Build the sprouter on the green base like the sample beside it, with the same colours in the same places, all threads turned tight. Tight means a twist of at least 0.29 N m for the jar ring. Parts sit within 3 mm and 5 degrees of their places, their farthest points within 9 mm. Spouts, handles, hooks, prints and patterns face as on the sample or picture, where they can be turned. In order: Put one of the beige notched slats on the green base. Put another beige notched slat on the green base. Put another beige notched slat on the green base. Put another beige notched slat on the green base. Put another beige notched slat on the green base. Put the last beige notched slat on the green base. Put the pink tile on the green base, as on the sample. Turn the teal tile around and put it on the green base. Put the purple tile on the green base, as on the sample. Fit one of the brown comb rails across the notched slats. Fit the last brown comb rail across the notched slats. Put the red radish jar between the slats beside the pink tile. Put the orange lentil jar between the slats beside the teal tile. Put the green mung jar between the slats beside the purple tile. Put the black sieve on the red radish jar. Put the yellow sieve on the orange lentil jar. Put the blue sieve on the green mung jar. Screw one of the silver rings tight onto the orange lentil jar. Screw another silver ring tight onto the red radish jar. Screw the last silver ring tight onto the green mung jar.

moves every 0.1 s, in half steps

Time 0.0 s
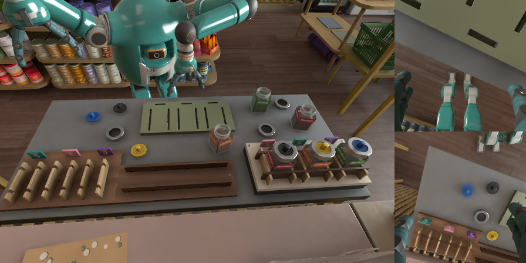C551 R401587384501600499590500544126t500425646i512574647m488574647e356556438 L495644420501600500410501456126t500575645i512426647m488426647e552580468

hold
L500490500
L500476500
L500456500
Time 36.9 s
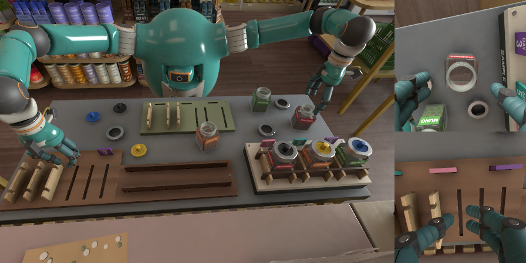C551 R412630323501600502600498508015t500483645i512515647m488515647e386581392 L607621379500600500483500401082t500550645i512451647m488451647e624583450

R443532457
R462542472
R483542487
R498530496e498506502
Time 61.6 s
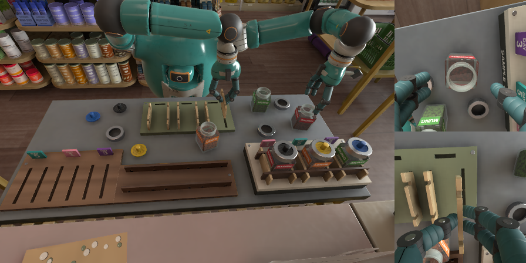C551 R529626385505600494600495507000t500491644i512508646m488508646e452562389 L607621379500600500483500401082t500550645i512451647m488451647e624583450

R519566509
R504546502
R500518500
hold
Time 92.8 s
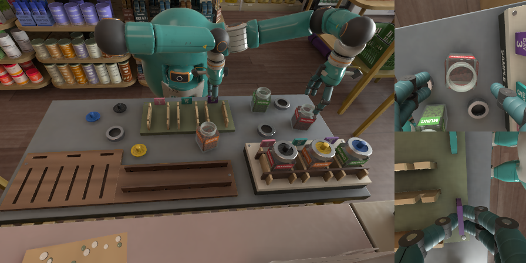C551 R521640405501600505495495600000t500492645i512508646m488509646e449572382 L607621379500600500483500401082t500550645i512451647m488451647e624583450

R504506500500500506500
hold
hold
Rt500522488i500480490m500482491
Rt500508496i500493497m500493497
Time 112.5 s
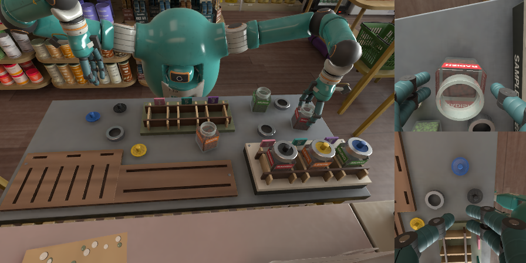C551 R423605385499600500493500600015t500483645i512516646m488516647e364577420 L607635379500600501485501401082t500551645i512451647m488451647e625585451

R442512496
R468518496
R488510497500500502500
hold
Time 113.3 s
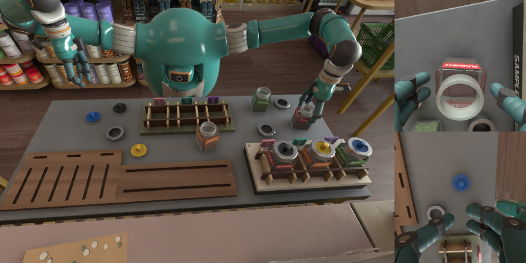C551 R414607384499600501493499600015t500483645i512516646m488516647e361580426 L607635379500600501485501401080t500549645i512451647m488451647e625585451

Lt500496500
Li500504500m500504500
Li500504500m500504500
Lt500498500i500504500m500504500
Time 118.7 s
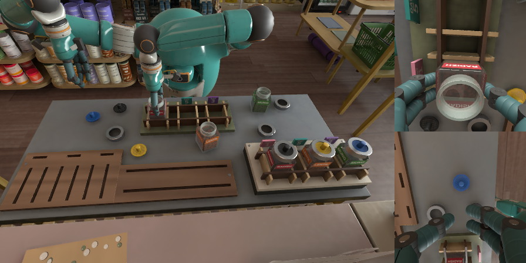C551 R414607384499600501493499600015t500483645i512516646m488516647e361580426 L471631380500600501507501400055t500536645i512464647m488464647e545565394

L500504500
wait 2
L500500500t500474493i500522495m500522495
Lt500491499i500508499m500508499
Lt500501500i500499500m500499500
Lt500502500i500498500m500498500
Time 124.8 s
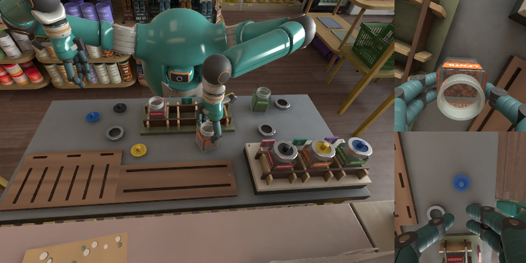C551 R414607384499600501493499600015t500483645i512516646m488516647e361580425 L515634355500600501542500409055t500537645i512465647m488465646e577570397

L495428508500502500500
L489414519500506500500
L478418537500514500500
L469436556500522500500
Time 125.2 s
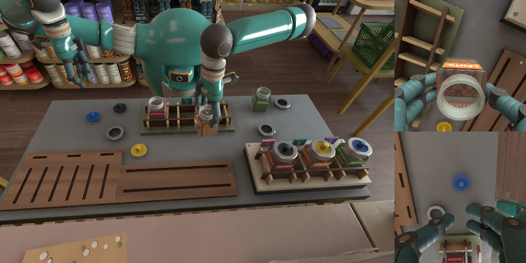C551 R414607384499600501493499600015t500483645i512516646m488516647e361580425 L513617359500600500537500407055t500537645i512465647m488465646e575564400

L460464571500526500500e489472515
L455490579502530500500e489478511
L453512581502530500500e486488503
L456528573502528500500e488498497
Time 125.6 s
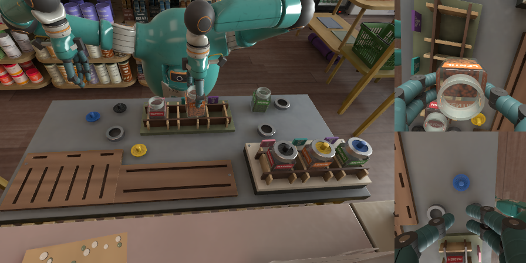C551 R414607384499600501493499600015t500483645i512516646m488516647e361579426 L503614376500600501516501401055t500537645i512465647m488465646e573559403

L471534548502518500500e492504495
L487536521500508502500e496508492
L496522506
hold
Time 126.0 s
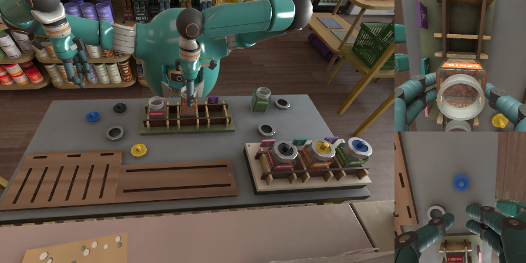C551 R414607384499600500493499600015t500483645i512516646m488516647e361579426 L499621382500600501507501400055t500537645i512465647m488465646e572560401

hold
hold
Rt500495500i500504500m500504500 L496504498
Rt500492500i500507500m500507500 L494510498
Rt500493500m500507500 L496512500
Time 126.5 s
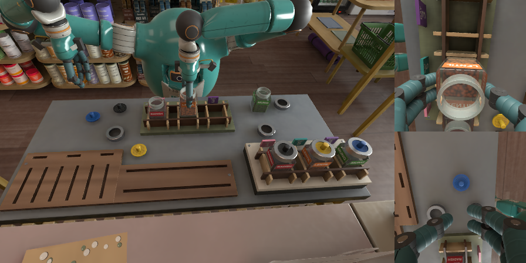C551 R414607384499600501493499600021t500480645i512518646m488518647e361579426 L498622382500600501507501400055t500537645i512465647m488465646e571561401

L498514500
L500524500
Ri500501500 L500532500
L500534500
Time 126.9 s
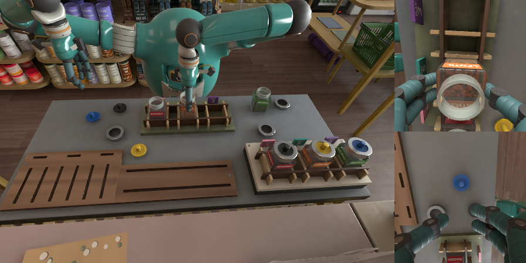C551 R414607384499600501493499600030t500476645i512523647m488523647e361579426 L498628382500600501507501400055t500537645i512465647m488465646e571563399

L500530500
L500516500
L500504500
hold
hold
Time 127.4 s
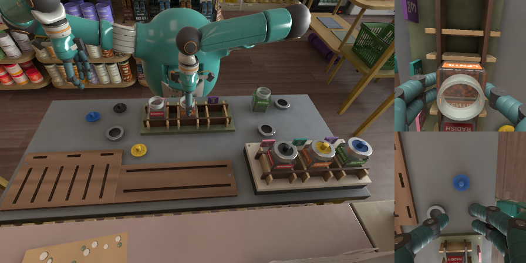C551 R414607384499600501493499600030t500476645i512523647m488523647e361579426 L498632382500600501507501400056t500538645i512465647m488465646e571565398

L500502500t500482496i500515497m500515497
Lt500501500i500501500m500501500
Lt500502500i500499500m500499500
Lt500502500i500497500m500497500
Lt500503500i500496500m500496500
L500500500t500507500i500491500m500492500
Lt500512500i500488500m500488500
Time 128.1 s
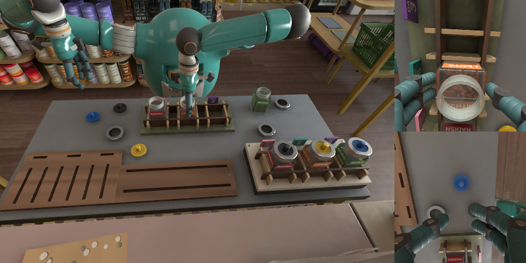C551 R414607384499600501493499600030t500476645i512523647m488523647e361580426 L498632382500600501507501400068t500544645i512458647m488459647e571565398

Lt500509500m500490500
Lt500505500m500494500
Li500498500
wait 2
L500486500
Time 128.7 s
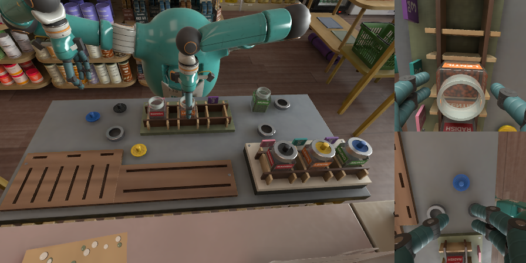C551 R414607384499600501493499600030t500476645i512523647m488523647e361579426 L498632382500600501507501400083t500551645i512451647m488451647e571565398

L500464500
L506440502
L516426505
L541434512500502500500
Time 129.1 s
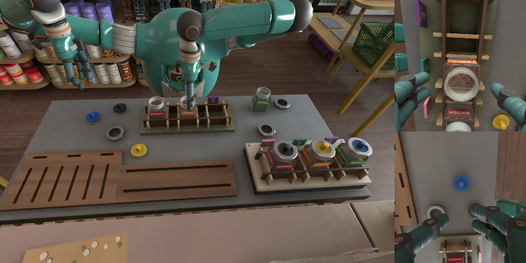C551 R414607384499600501493499600030t500476645i512523647m488523647e361579426 L500620383500600501507501400083t500551645i512451647m488451647e573561401

L573458520e563488540
L598482526500502498500e585500549
L604494528500502498500e591512552
L604498528e590520557
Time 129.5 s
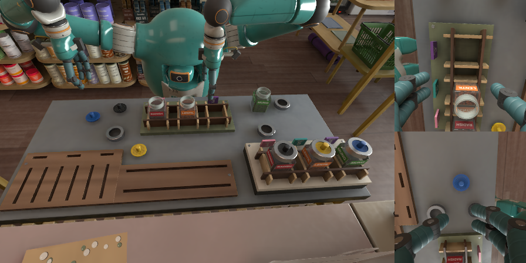C551 R414607384499600501493499600030t500476645i512523647m488523647e361580426 L519614388500600500506500400083t500551645i512451647m488451647e590561412

L602498526502502500500e586524561
L602496526500504498500e578526565
L604498526e575530572
L604498528500502498500e569536576
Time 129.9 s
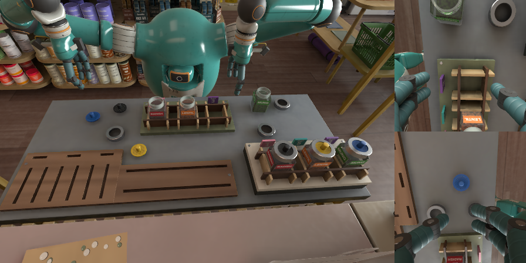C551 R414607384499600501493499600030t500476645i512523647m488523647e361580426 L541614394500600500504500400083t500551645i512451647m488451647e608567427

L604496528e561536578
L602502526502502498500
L600510526500502498500
L581522521500502500500
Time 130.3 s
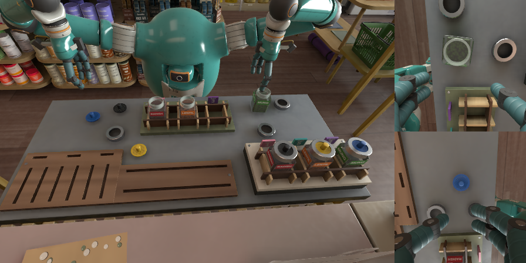C551 R414607384499600501493499600030t500476645i512523647m488523647e361579426 L564614400500600500502500400083t500551645i512451647m488451647e620576445

L549534511
L520532505
L506516500
L500504498500500498500
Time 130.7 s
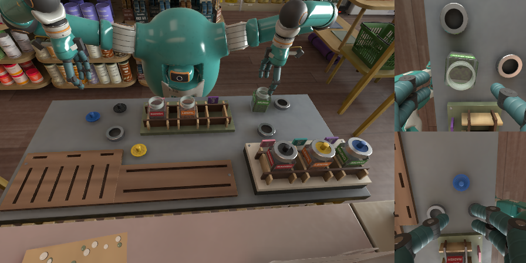C551 R414607384499600501493499600030t500476645i512523647m488523647e361579426 L571620402500600500502500400083t500551645i512451647m488451647e623580452

L498500500
hold
L500510500500502500500
L500528500500508500500
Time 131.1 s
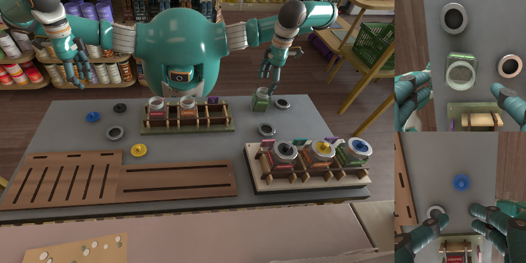C551 R414607384499600501493499600030t500476645i512523647m488523647e361579426 L571621402501600500501500400083t500551645i512451647m488451647e623580451

L502542500500508500500
L502550500500506500500
L502552500
L500546500
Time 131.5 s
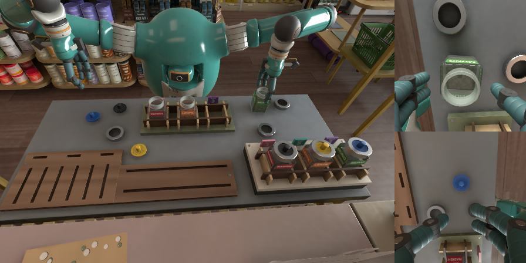C551 R414607384499600501493499600030t500476645i512523647m488523647e361579426 L571631402501600501496501400083t500551645i512451647m488451647e624582453

L500532500
L500514500
hold
hold
Lt500494500i500504500m500504500
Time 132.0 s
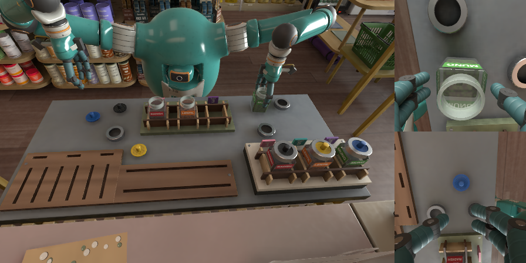C551 R414607384499600501493499600030t500476645i512523647m488523647e361579426 L571635402501600501496501400083t500551645i512451647m488451647e624583453

Lm500505500
Li500505500m500505500
Li500505500m500505500
Li500505500m500505500
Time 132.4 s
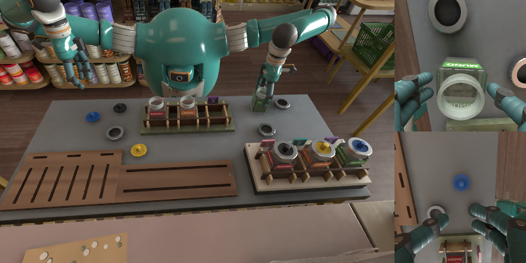C551 R414607384499600501493499600030t500476645i512523647m488523647e361579426 L571635402501600500496501400072t500545645i512455647m488456647e625583453

Lt500499500i500505500m500505500
Lt500495500i500505500m500505500
Li500505500m500505500
Lt500495500i500505500m500505500
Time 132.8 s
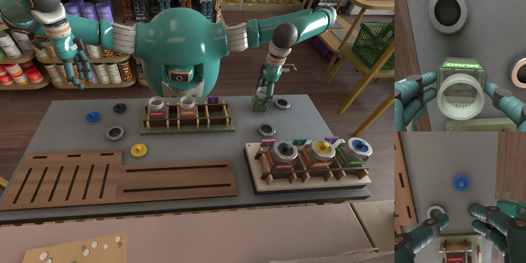C551 R414607384499600501493499600030t500476645i512523647m488523647e361579426 L571635402501600500496500400063t500542645i512461647m488461647e625583453

Lt500495500i500505500m500505500
Lt500495500i500505500m500505500
Lt500500501i500501500m500501500
Lt500487498i500509498m500509498
Lt500474494i500519496m500519496
L498496498t500465489i500527493m500527493
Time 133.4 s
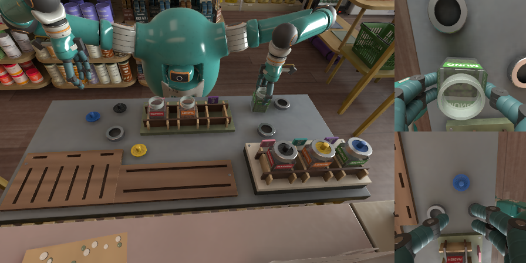C551 R414607384499600501493499600030t500476645i512523647m488523647e361579426 L571635402501600500496500400056t500538645i512465646m488465646e625583453

L492476496
L480454493500498500500t500465488i500528492m500528492
L451444483500496500500
L422444471502496500500e461452418
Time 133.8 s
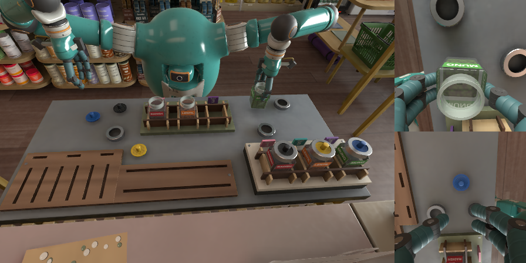C551 R414607384498600501493499600030t500476645i512523647m488523647e361579426 L566627400501600500498500400055t500537645i512465646m488465646e622580447

L406452464502494500500
L402460464500492500500
L402464464500494500500
L402466464500494502500
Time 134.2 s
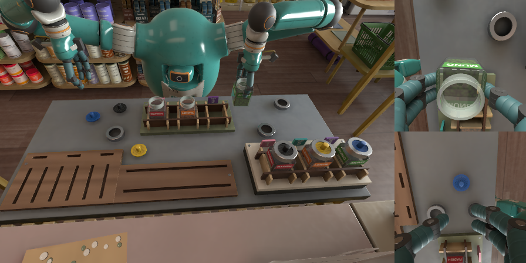C551 R414607384498600501493499600030t500476645i512523647m488523647e361580426 L545618392502600501503501400055t500537645i512465646m488465646e609569426

L402478464500494502500e424464431
L406494466500494500500e426472438
L436520476500496500500e449490457
L471538488
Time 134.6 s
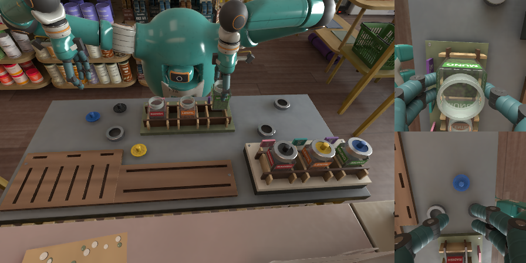C551 R414607384499600501493499600030t500476645i512523647m488523647e361580426 L525617385502600502507502400055t500537645i512465646m488465646e594564413

L494528496
L502510500
hold
hold
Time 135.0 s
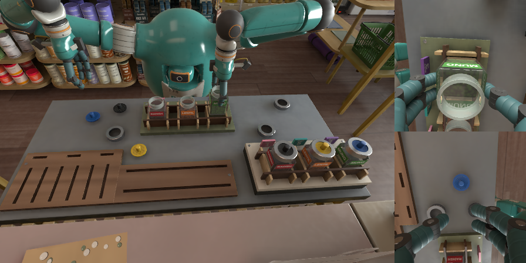C551 R414607384499600501493499600030t500476645i512523647m488523647e361580425 L525621384501600502507501400055t500537645i512465646m488465646e594565412

L500502500
L500506502
L500512502498498500500
L500516500
